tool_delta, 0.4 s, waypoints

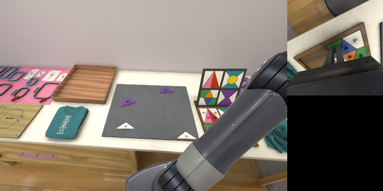R 449 662 315, 1 100 0, -98 1 18, 10. Base. Camera 690, 0 73 69, 100 0 0

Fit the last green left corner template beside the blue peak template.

R500500500500500500515 B500500500
